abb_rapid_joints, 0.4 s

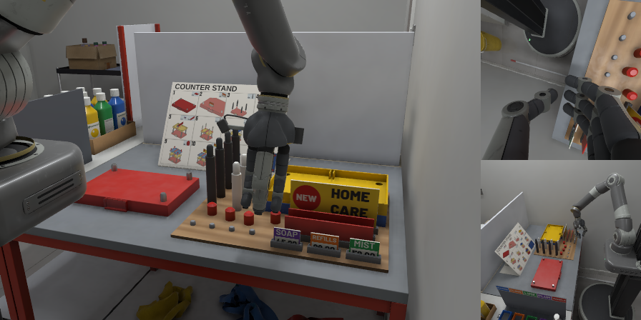R joints 74 39 38 113 -55 65 -40, 358 -321 143, -25 6 -97, 96 17 -24, 11, tips 0 -18 176, 30 16 178, 0 16 178, -30 16 178. Torso joints 822. Base. Camera -369 -525 491, 90 30 -33, 31 -95 -1
MoveAbsJ [73.9,39.4,38.4,112.6,-54.8,65.3,-39.6], vmax, fine, tool0;
g_MoveTo 10.7;
Set_thumb [0.0,-18.1,175.7];
Set_index [30.3,15.9,178.1];
Set_middle [0.0,16.0,178.1];
Set_ring [-30.3,15.8,177.8];
Set_torso [822.2];
Set_base [0.0,0.0,0.0];

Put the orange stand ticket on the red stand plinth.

MoveAbsJ [85.8,49.2,50.9,110.6,-66.6,66.3,-35.1], vmax, fine, tool0;
g_MoveTo 11.6;
Set_thumb [0.0,-18.5,175.8];
Set_index [30.3,16.5,177.9];
Set_middle [0.0,16.6,177.9];
Set_ring [-30.3,15.6,177.9];
Set_base [0.2,0.0,0.0];
